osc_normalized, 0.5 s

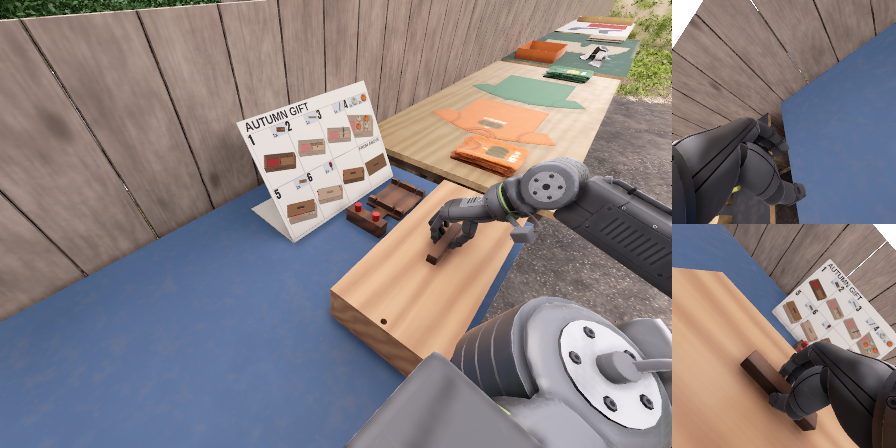R 258 -462 110, 3 -1 -100, 97 26 3, 16, tips 14 28 104, 18 57 105, 3 56 105, -10 54 103, -24 54 92. L 281 458 192, 0 0 -100, -92 -40 0, 44, tips 13 -11 105, 17 -67 105, 3 -68 105, -11 -68 102, -24 -70 92. Base. Head -40 43. Camera 113 -53 505, 56 -47 -68, -64 -76 0

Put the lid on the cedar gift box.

[0.000, 0.000, 0.000, 0.000, 0.000, 0.000, 0.28, -0.006, -0.074, 0.003, -0.001, 0.048, 0.002, -0.001, 0.042, 0.002, -0.001, 0.056, 0.001, -0.001, 0.062, 0.000, 0.000, 0.000, 0.000, 0.000, 0.000, 0.000, -0.11, 0.000, 0.000, 0.000, 0.000, 0.000, 0.000, 0.000, 0.000, 0.000, 0.000, 0.000, 0.000, 0.000, 0.000, 0.000, 0.000, 0.000, 0.000, 0.000, 0.000]
